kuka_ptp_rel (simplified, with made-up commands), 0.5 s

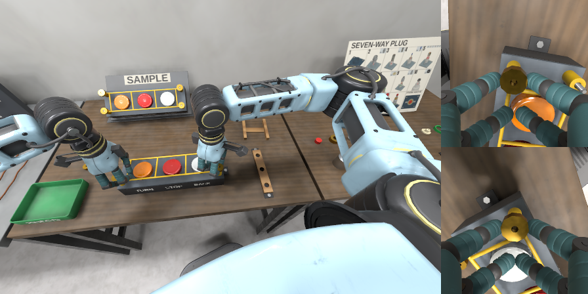R joints 86 45 -88 126 87 -91 -54, 362 -115 97, 0 0 -100, -71 71 0, 20, tips 18 -18 131, 19 19 131, -19 8 128, -19 -7 128. L joints 95 44 -98 111 -88 85 58, 437 139 98, 0 0 -100, 99 -14 0, 21, tips 18 18 131, 19 -19 131, -19 -9 128, -19 9 128. Torso joints 690. Base. Camera 122 -30 531, 54 -24 -80, -41 -91 0

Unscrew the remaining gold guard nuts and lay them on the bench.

R: PTP_REL {A1 0.83, A2 1.43, A3 -0.89, A4 4.57, A5 0.16, A6 0.64, A7 -60.89}
R: GRIP(5.3)
L: PTP_REL {A1 0.84, A2 0.48, A3 -1.05, A4 -3.02, A5 0.64, A6 -0.50, A7 60.93}
L: GRIP(5.5)
